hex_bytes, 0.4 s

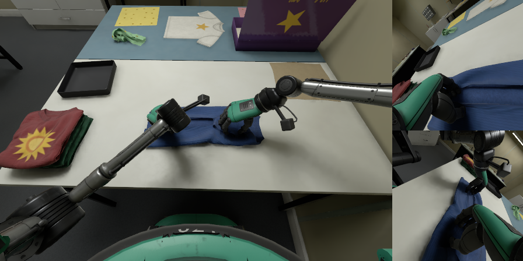R 130 490 312, -3 100 0, -100 -3 4, 31, tips 15 24 124, 21 70 126, 4 70 125, -13 71 122, -28 72 109. L -99 500 338, -1 100 3, 57 3 -82, 31, tips 15 -24 125, 21 -70 125, 4 -70 125, -12 -71 122, -28 -73 109. Base. Head 0 51. Camera 1298, 0 84 54, 100 0 0

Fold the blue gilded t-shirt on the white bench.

8467F3863800800800ACD800800800800800800800800800800800800800800800800800800800800800A9380B80E805800800800800800800800800800800800800800800800800800
